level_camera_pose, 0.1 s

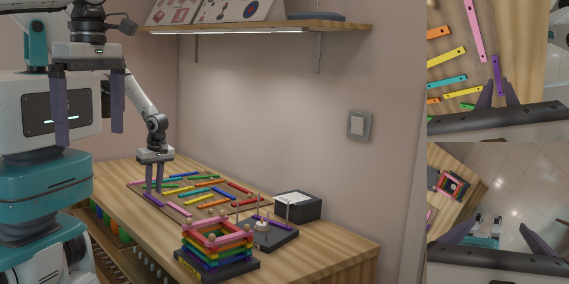R -224 166 764, 0 100 0, -49 0 -87, 128. L -204 523 1438, -7 99 11, -83 0 -56, 27. Base. Camera 572, 1 23 97, 100 -3 0
R444542441500600500451500413128 L449631609493599511417500444027 B500500500

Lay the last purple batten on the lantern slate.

L449634609494599510417500444027
